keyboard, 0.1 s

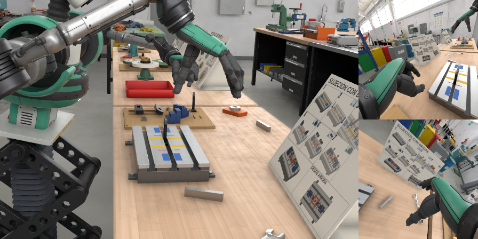R 61 179 860, 0 100 1, 100 0 1, 96, tips 15 -12 123, 21 106 124, 4 106 125, -13 107 122, -28 104 102. L 26 279 1399, 1 75 -66, -81 39 44, 13, tips 15 -27 124, 15 -67 126, 7 -43 74, -10 -40 66, -21 -39 60. Base. Camera 437, 1 27 96, 100 -4 0

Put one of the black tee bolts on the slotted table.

L> d1 r3 s5 k2 e1
